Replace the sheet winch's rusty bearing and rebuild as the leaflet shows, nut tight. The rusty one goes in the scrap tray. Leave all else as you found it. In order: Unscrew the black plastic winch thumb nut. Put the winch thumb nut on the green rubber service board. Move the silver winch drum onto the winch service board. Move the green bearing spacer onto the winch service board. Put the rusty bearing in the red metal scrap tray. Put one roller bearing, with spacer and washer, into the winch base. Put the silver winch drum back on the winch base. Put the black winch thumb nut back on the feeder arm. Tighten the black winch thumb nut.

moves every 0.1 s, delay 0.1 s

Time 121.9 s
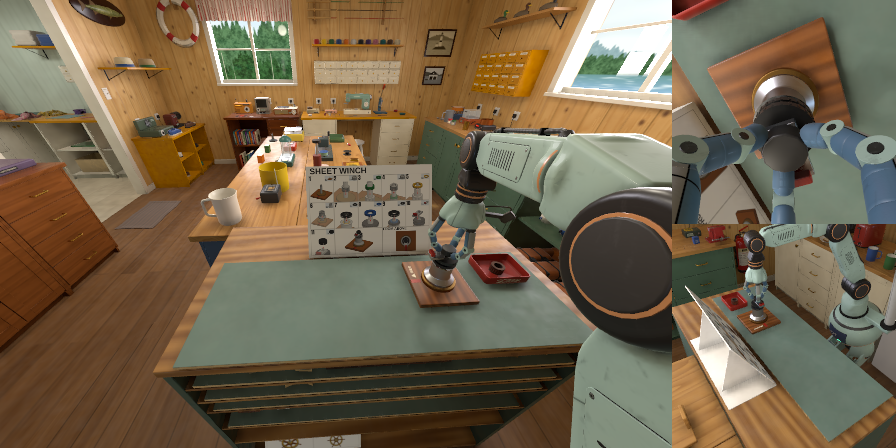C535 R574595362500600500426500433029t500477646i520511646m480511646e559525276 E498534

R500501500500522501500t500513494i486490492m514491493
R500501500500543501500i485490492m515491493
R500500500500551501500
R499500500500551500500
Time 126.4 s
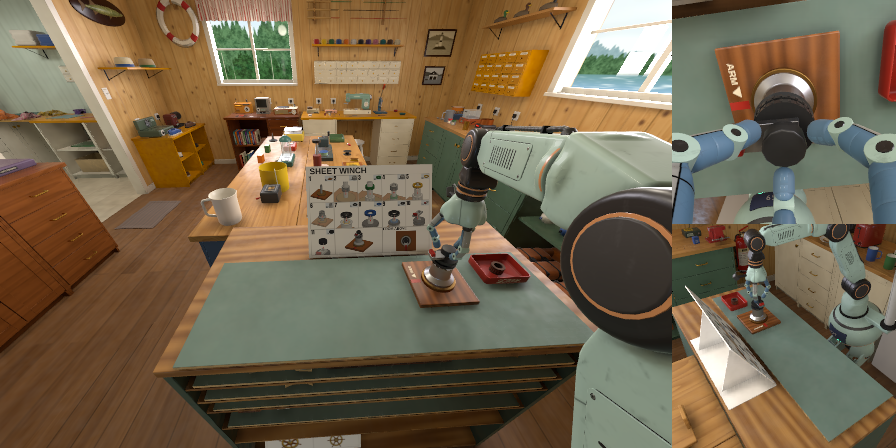C535 R574594361500600500593500462041t500471646i525515646m475514646e559525276 E498534

R500500500500447499500
R500500500500447499500
R500500500500447500500
R500500500500446500500
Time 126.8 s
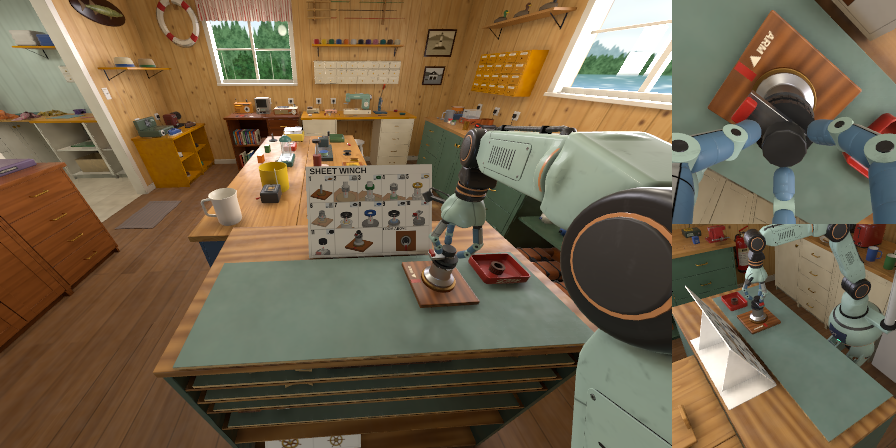C535 R574594361500600500587500549041t500471646i525515646m475514646e559525275 E498534

R500500500500447500500
R500500500500446499500
R500500500500446499500
R500500500499447499500
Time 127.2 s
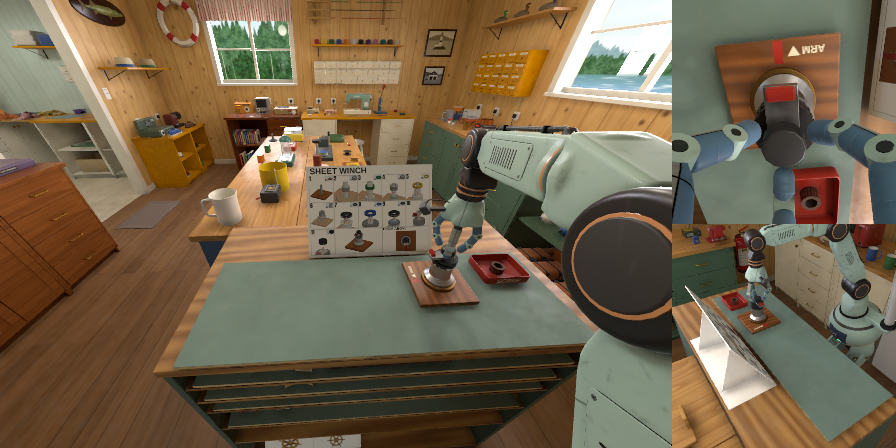C535 R574594362500600500534499594041t500471646i525515646m475514646e559524275 E498534

R500500500499447500500
R500501500500447500500
R500500500500447499500
R500500500500446499500
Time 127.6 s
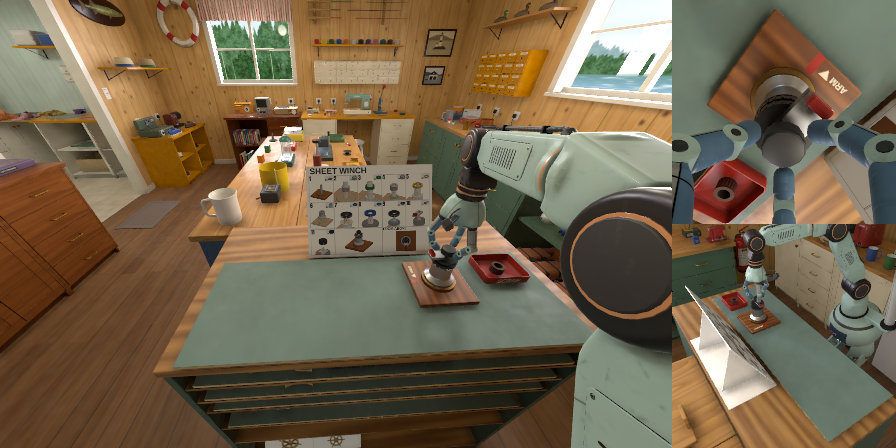C535 R574594361500600500457500590041t500471646i525515646m475514646e559525275 E498534

R500500500500446500500
R500500500500446500500
R500500500500446499500
R500500500500447499500
